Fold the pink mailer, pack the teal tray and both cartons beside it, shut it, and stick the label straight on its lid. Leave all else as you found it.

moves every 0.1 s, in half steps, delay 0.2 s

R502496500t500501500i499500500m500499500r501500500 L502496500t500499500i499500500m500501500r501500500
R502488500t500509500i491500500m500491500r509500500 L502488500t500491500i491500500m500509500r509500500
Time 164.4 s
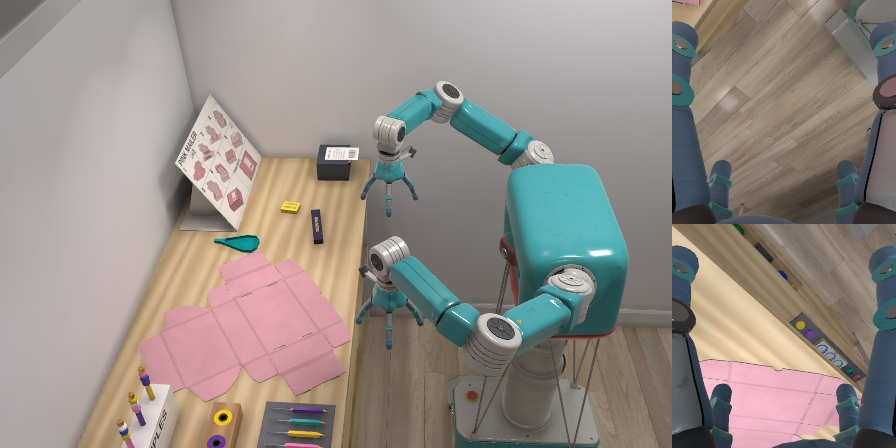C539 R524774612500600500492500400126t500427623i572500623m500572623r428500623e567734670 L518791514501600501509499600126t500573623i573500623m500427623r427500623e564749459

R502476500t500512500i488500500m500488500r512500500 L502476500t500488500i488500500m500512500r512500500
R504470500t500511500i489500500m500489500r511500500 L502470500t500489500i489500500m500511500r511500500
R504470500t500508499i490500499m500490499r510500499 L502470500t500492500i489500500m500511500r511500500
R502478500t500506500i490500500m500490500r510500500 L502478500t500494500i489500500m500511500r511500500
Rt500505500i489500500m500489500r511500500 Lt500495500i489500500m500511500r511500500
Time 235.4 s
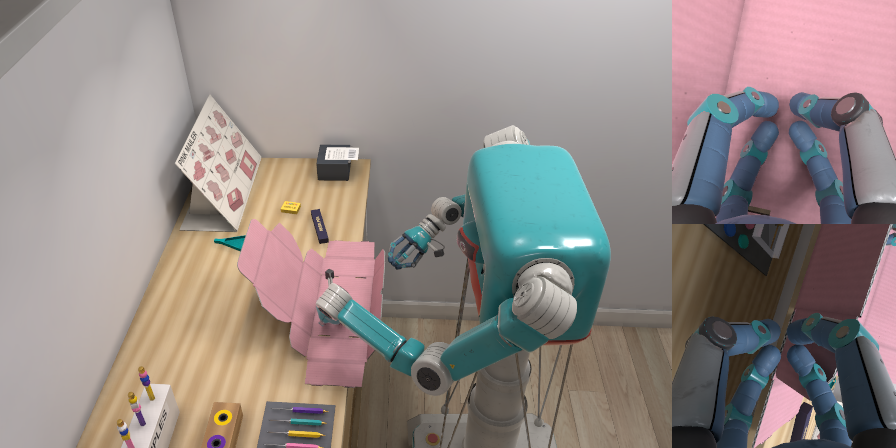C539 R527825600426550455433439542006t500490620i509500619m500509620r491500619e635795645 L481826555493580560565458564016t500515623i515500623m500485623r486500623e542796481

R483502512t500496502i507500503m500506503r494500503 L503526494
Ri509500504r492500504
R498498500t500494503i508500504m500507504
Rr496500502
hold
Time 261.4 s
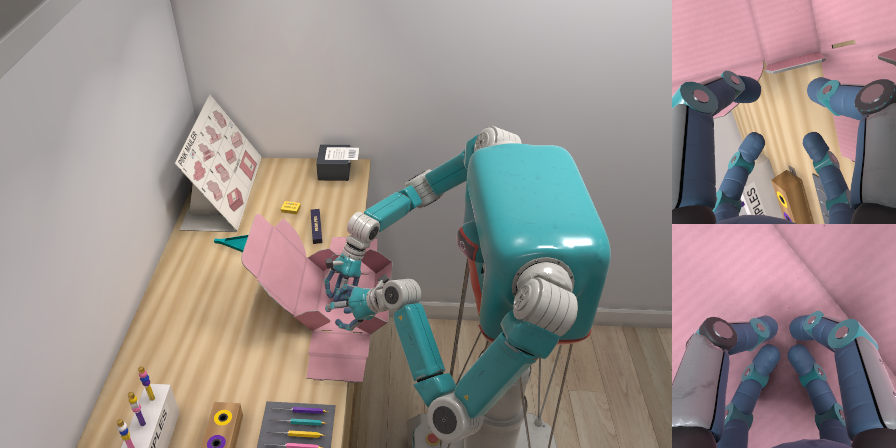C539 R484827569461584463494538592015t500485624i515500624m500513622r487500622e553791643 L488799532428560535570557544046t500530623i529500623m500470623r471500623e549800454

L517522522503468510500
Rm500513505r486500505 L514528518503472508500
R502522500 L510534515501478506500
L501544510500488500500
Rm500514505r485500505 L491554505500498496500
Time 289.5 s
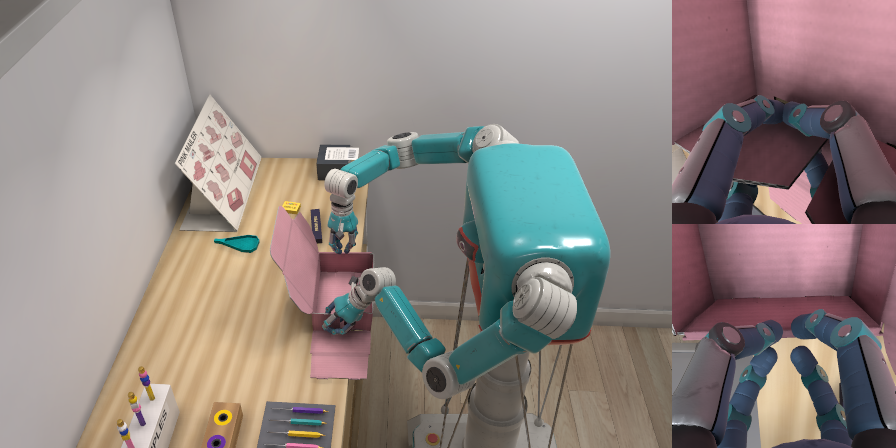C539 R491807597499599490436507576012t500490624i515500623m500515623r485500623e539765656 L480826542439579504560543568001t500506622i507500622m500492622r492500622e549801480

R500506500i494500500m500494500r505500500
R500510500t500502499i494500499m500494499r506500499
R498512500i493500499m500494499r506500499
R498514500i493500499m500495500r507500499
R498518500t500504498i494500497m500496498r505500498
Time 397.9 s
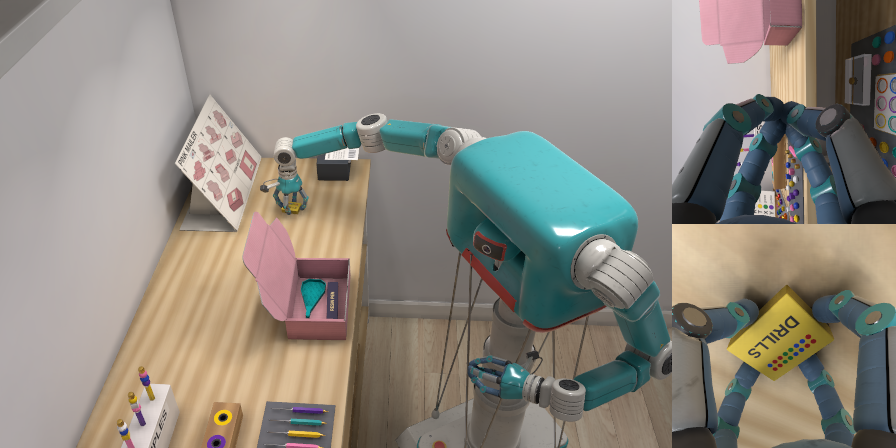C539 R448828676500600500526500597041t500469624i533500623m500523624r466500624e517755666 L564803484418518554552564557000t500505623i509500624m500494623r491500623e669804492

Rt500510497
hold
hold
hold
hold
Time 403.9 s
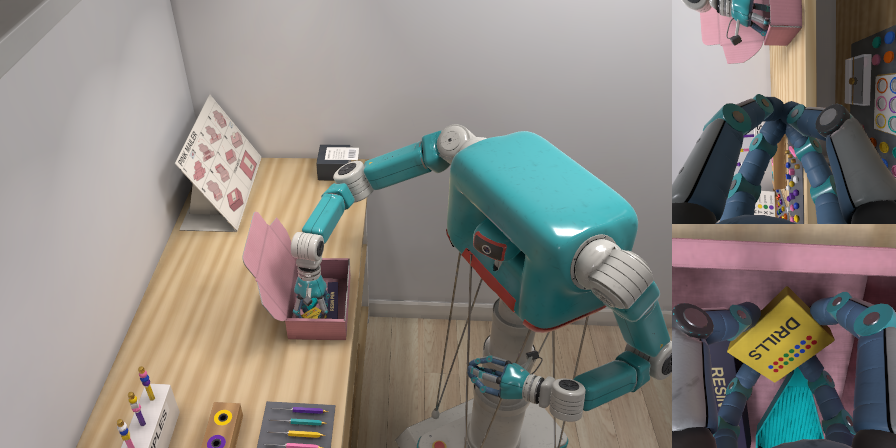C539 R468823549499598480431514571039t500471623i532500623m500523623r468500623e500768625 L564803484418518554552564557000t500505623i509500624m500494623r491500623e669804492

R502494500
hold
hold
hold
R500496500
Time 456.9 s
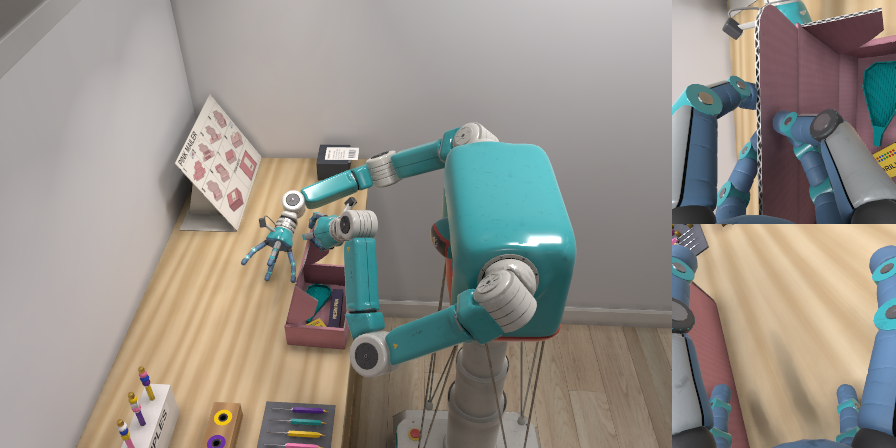C539 R438811582467541415481585548126t500427623i573500623m500573623r427500623e524774647 L474765565448562559584524549000t500498620i524500622m500485621r492500623e508780480

L552530494504502532500
L549532492506500534500m499514493
L549536492506500534500m499514493e539542459
L549540492504502534500i489499496m499515493
L547544492504502534500i492499497m499514493
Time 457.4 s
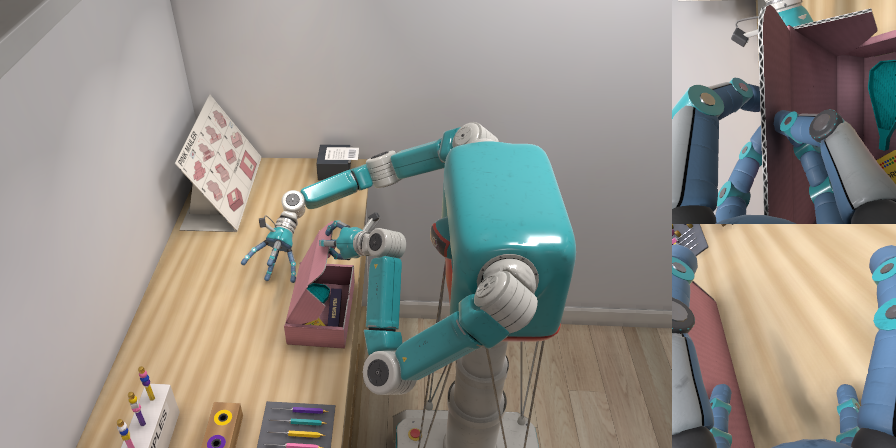C539 R437811582467541415481585548126t500427623i573500623m500573623r427500623e524774647 L484771564434544561575542551000t500498620i521500621m500485621r492500623e516789474

L545546493506500532500t500491494i495499498m498515492
L541548493506500530500i497499499m498516492
L530540494506502532500i496499499m498516492e546526464
L508522499506500534500t499490493i496499498m497515491e529512470
L488508501504500534500t499490493i495499498m497515492e516506480
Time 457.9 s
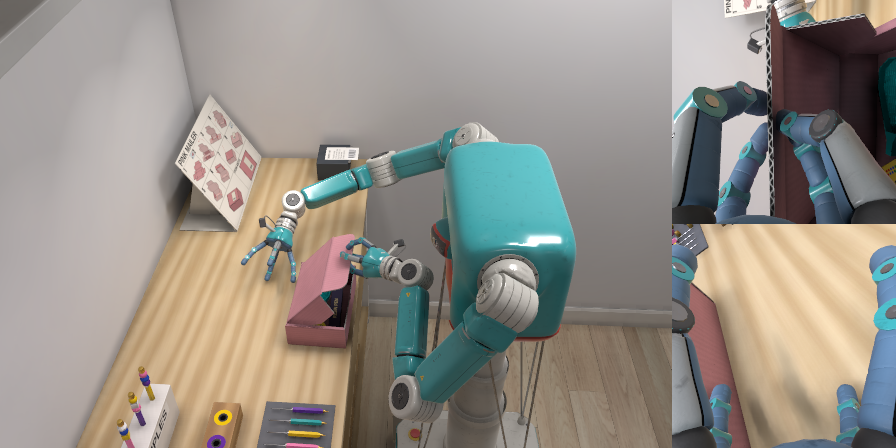C539 R438811582467541415481585548126t500427623i573500623m500573623r427500623e524775647 L495782563424518563558561553001t500499620i519500620m500485621r492500623e529799463

L476504505504500532500t499490493i495499498m497515492e509504487
L470504504506500532500t499490493i494499498m496514493e507502491
L466502504506500534500t499490493i494499498m496514493e505500493
L459504507504500534500t499490493i494499498m496514492
Rr496500499 L447506510504500530500t499490493i494499498m496515492
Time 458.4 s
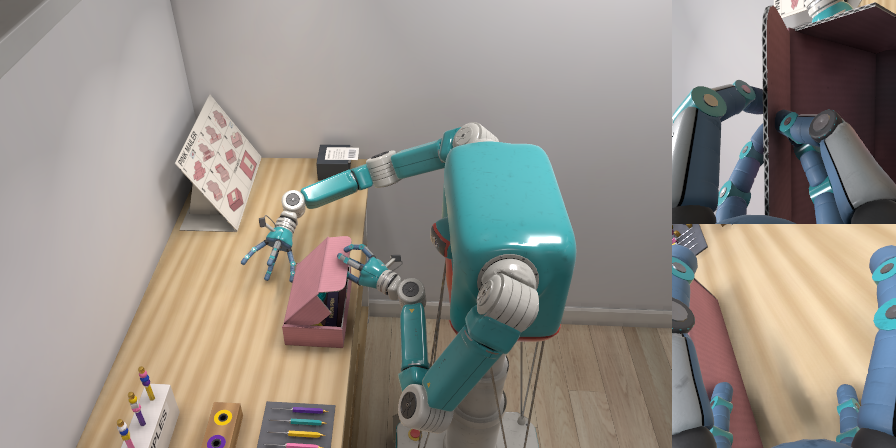C539 R437811582467541415481585549126t500427623i573500623m500573623r430500624e524774647 L490783563423490562537574557000t500499620i520500621m500485621r492500623e534801458

Rr496500498 L437504511503502528500t499489493i495498498m496514493
Rr495500498 L435504512503502526500t498489493i497498499m495514493
L445506511502500520500t498489493i498498499m495515492
Rr494500497 L467504508501500510500t498490492i498498499m495516491
Lt498490492i499498500m495517492r521500487
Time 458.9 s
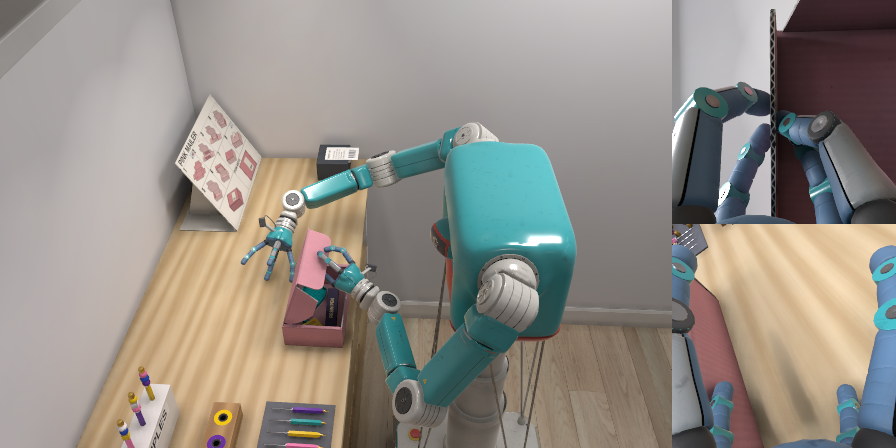C539 R437811582467541415480585549126t500427623i573500623m500573623r430500624e524774647 L476783565429467562515579560002t500498620i518500620m500482622r492500623e531800461

Rr494500497 Lt498490492i500497500m495517492
Rr493500497 Lt498489492i500497500m495517492
R504498498500498502500 Lt499492494i500498500m497513494r516500490
R501490492506492515500r492500497 L494500503501496494500t500497498i500499500m498505498r506500497
R499482488509484527500 L488498503501492490500t500501500m500499500r499500500
R501480488511484529500 L496502504499494488500t500502500i502500500m500498500r498500500
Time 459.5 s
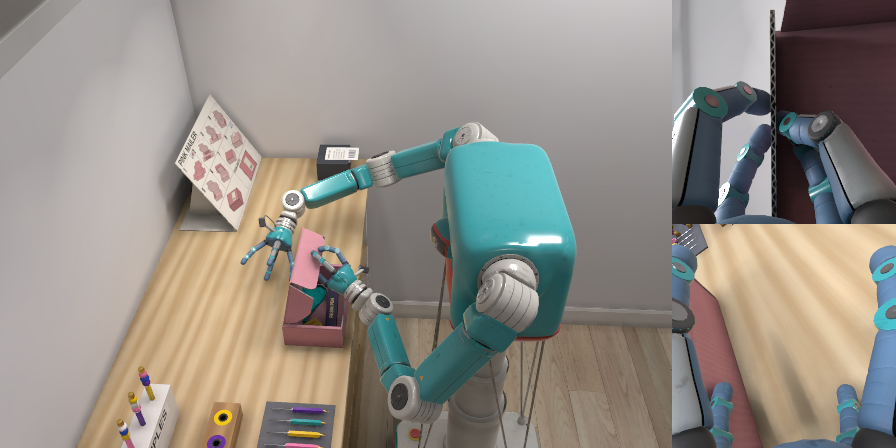C539 R437811582467541415480585549126t500427623i573500623m500573623r429500624e524774647 L473783566430464562512579560002t500498620i519500620m500482622r492500624e528798462

R505484491511488525500 L509508505499498490500t500504500i503500500m500497500r497500499
R507484493509488525500 L513510505499500490500t500505500i504500500m500497500r497500499
R509486493507488523500r498500499 L512510503499500490500t500520502i515500501m500489499r487500499e504504498
R509486491509488523500r499500499 L512508503499500492500t500527503i528500502m500479499r480500500
R509486491509490523500r500500499 L512508503499500492500t500527502i531500501m500476498r480500500
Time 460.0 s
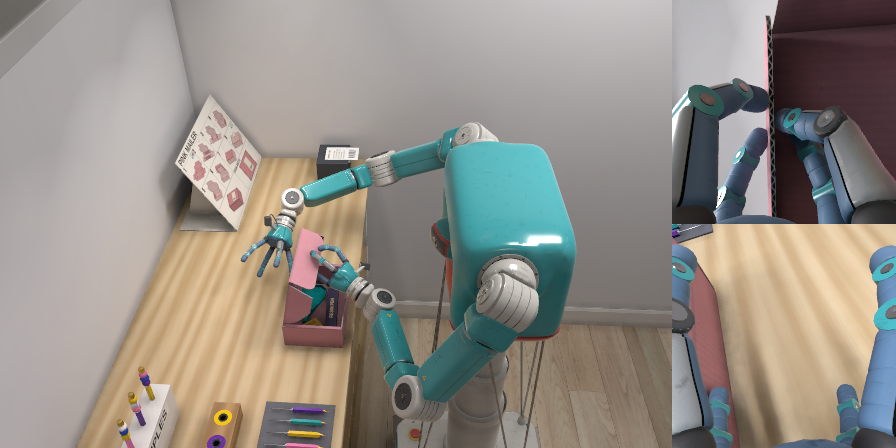C539 R438807579468541414453572552126t500427623i573500623m500573623r424500622e523774647 L473784567425470559516578560013t500501620i522500621m500475623r488500623e531800464

R511486491509490523500r502500500 L514510500499500490500t500518501i517500501m500480498
R513488490509488523500r502500501 L514510500501500490500i503500500m500488498
R511488491509488523500r502500501 L514510500501500492500i494500500
R511490493509490521500 L514508502499500492500i492500500m500501500
R511490493506492519500 L514508502499500492500i492500500m500504501
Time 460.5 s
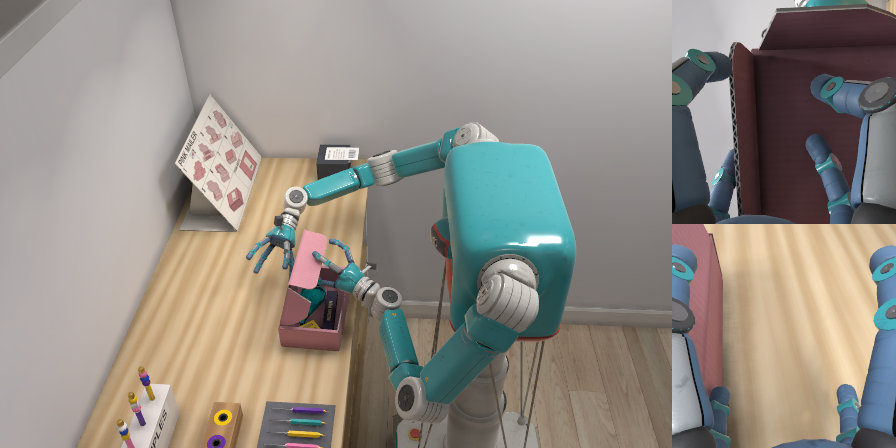C539 R440804577468540414434555551126t500427623i573500623m500573623r425500622e525775649 L477787567423477560522578559073t500533623i551500623m500447621r467500623e533802464

R509492495506492517500e503496508 L514510502499500492500i493500500m500507502
R505494495506494513500 L514510502499500490500i493500500m500510502
R504494498503496508500 L514510502501500490500i493500500m500513502
R507496495503496508500 L516512502500500484500m500514501
R507494495503494510500 L521510504497500476500m500515501
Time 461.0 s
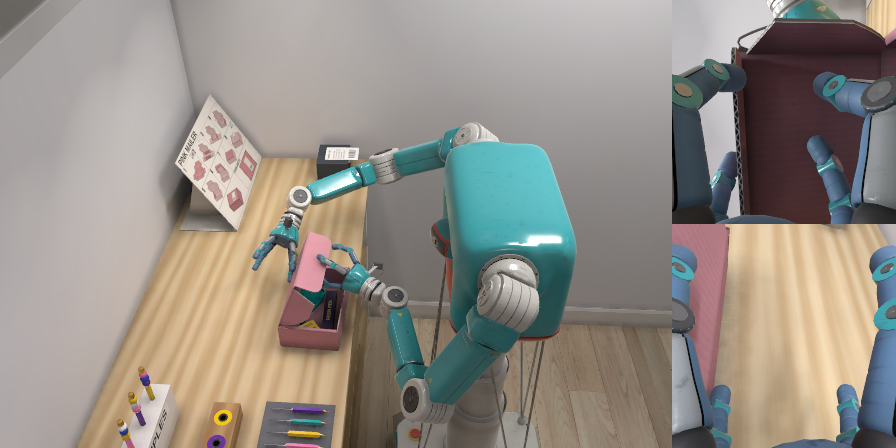C539 R443802575467541415421539548126t500427623i573500623m500573623r427500623e526774651 L480791568421483560528576558077t500534623i540500623m500444622r466500623e536803464

R508496497503494510500r501500501 L523510503497500472500m500515500e500500500
R508496497503496510500 L522510501496500470500m500515500
R508496497503496510500 L520510500496500470500m500515500
R508496497505496509500 L518510498497500472500
R509500495505494509500 L518508496497500472500m500510499
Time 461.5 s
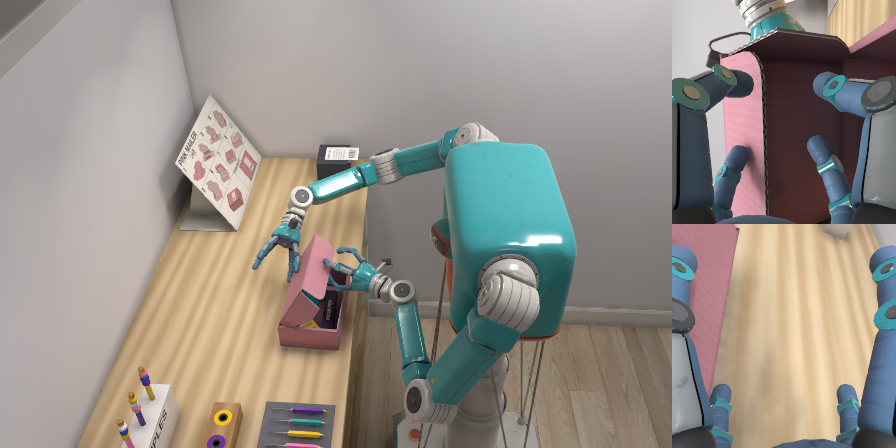C539 R444801574468540414416530545126t500427623i573500623m500573623r427500623e527775651 L486794568419501559543570557068t500534623i535500623m500453623r466500623e537804465

R511502495505494511500 L516508498496500470500
R511504495505494511500 L516508498496500470500m500504499e489496505
R510502497505494511500t500496498r499500499 L516506498497500472500m500501500
R510502497506494513500 L514506498497500474500m500496501
R512502497508494513500t500495498 L514506498497500472500m500494501
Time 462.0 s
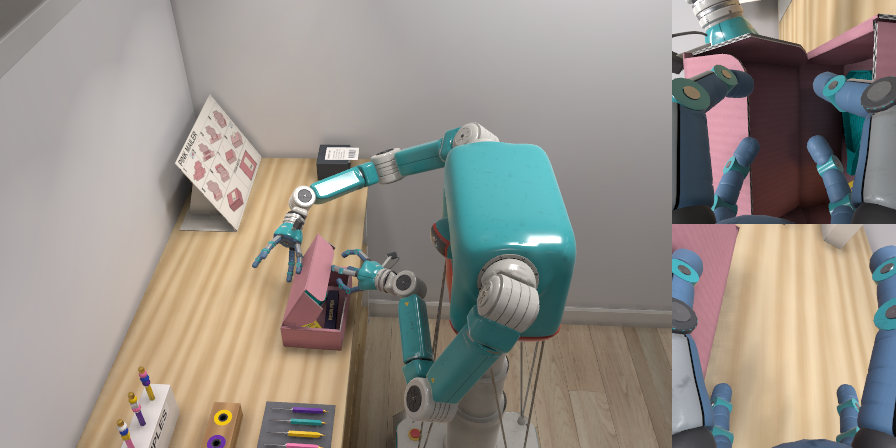C539 R445800573468540414412521543126t500430624i573500623m500573623r428500624e527775652 L491797567423524559560558555055t500534623i535500623m500466622r466500623e537804466

R510496497506494513500 L516504500497502472500m500495501
R508496497503494512500 L514504498497500474500m500497500e491496509
R508496497503494512500 L512508499497500478500m500501500
R510496497505494511500 L510510499498500480500m500504500
R510496497505496511500 L510510499498500482500m500505500
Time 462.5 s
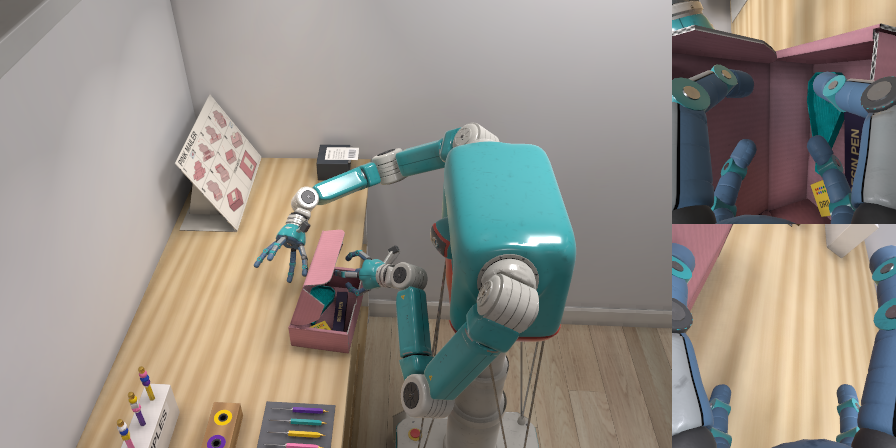C539 R448801572468540414408509539126t500426622i573500623m500573623r427500623e529776652 L495800567432545558573542553061t500534623i535500623m500460623r466500623e536804469

R508498497503496512500t500501500 L512512499498500482500
R508498497503494510500t500501501 L510512499498500486500
R508498497503496508500t500501501 L508512499499500492500
R506496497503496510500 L508514499499498494500r498500500
R506498497503496510500t500501500 L508514499499498494500
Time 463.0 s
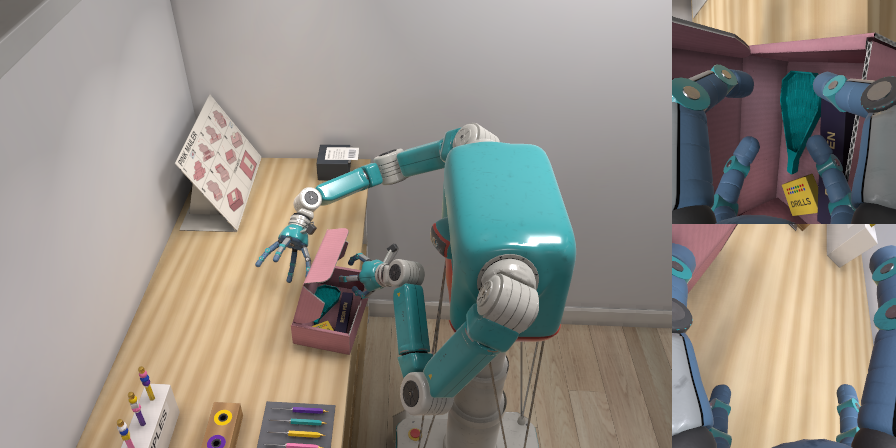C539 R450801571468540414406498534126t500426623i573500623m500573623r427500623e530777653 L497804567441556558580530552057t500534623i535500623m500464623r467500623e536804470

R506498497503496506500 L504512500500500496500r497500500
R504498500502498504500 L502508498500500498500r497500500
R504496500502498504500 L502506498500500498500r497500500
R504498500500498504500 L504506500
R504498500500498504500 L504506500r497500501
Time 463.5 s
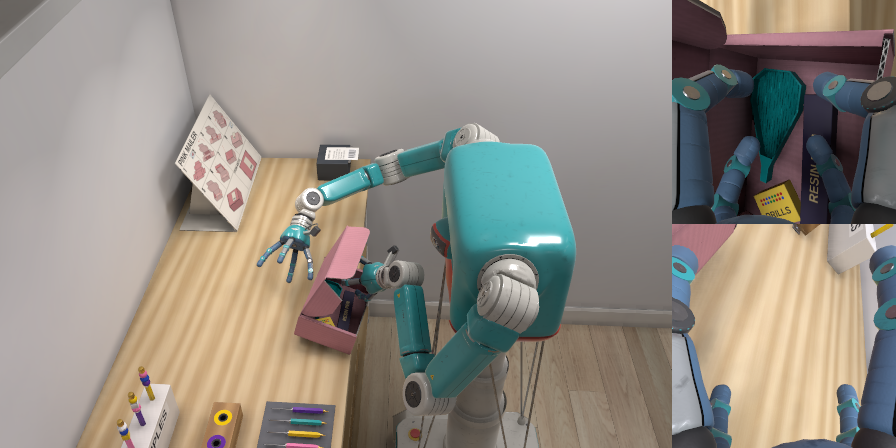C539 R451801571468541414405490531126t500427623i573500623m500573623r427500623e530777654 L499807567443560557581527552056t500534623i535500623m500465623r466500623e537805470

L502506500500500500500
R502498500502500502500 Lr499500500
hold
L502498500r501500500
Lr501500500
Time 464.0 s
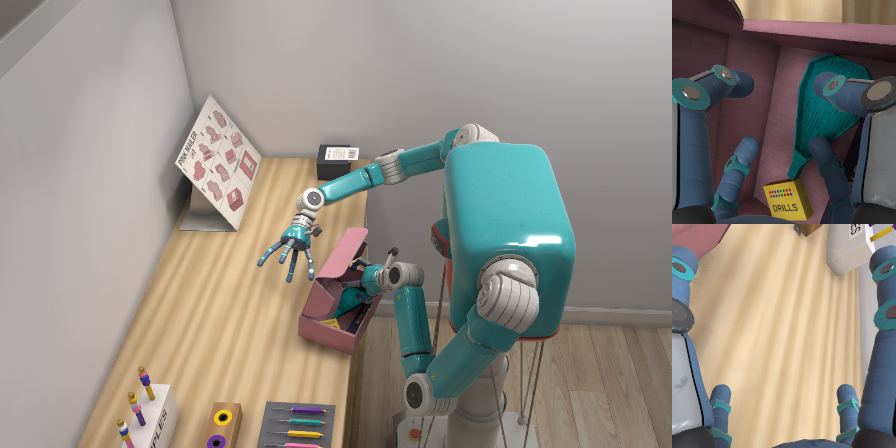C539 R451801571468541414405487530126t500427623i573500623m500573623r427500623e531778654 L499809567444561557581526552056t500534623i535500623m500465623r463500624e538805470

hold
hold
Lr501500500
L500498500
hold
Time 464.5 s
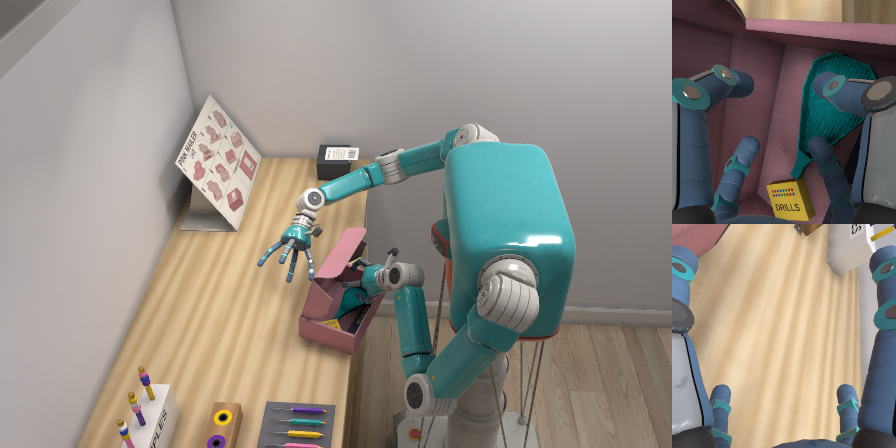C539 R451801571468541415405487530126t500427623i573500623m500573623r427500623e531777654 L499809567444560557581526552056t500534623i535500623m500465623r465500623e538805470

Lr501500499
hold
hold
R492500503495506489500 L490492503r499500500e488492499
R483502508489512475500 L478490505e480488502
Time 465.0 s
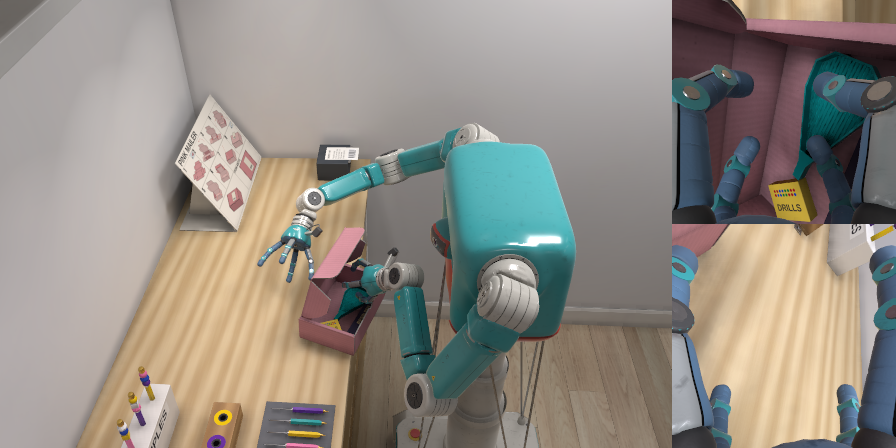C539 R451801571468541415405487530126t500427623i573500623m500573623r427500623e531777654 L499809567444560557581526552056t500534623i535500623m500465623r466500623e538805470

R481502510489514471500 L468494506e480490504
R481502508489514471500 L465498508e481492506
R481502508489516471500 L463500510e481490508
R481504510489516471500 L463502510e483490508
R481504510489514471500 L467504512e485490508
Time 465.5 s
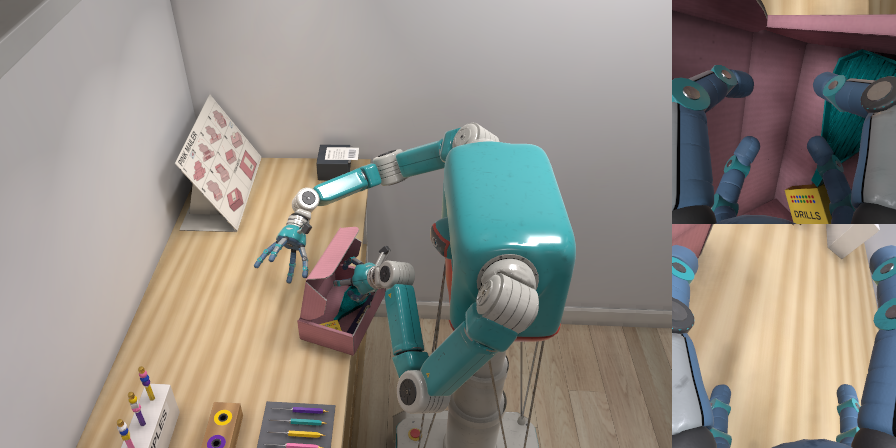C539 R447802573468540414408509539126t500427623i573500623m500573623r427500623e529777652 L493808568444560557581526552056t500534623i535500623m500465623r466500623e533803471

R481502510489514473500 L473504511
R481502510489514473500 L475502507500496500500
R481502510489514471500 L474498503500492500500
R481502510491514471500 L472496503500490500500
R481504508491514471500 L472498503500488500500
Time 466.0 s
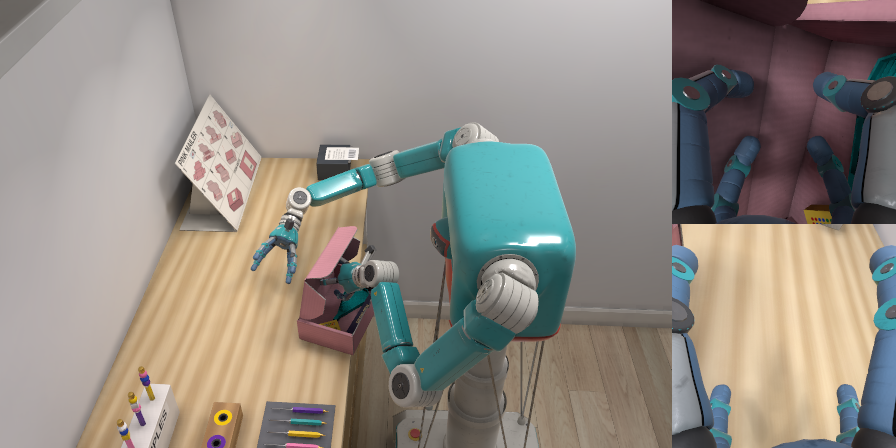C539 R441804576467540415421538548126t500427623i573500623m500573623r427500623e526776649 L484810571444560556581526553055t500534623i535500623m500466623r466500623e530800474

R481504508489516471500 L474498503500488500500
R483502508489514475500 L474496501500490500500
R491500505494508485500 L472496501500490502500
R498498502 L472498501500490502500
L474498501500490500500e489492513
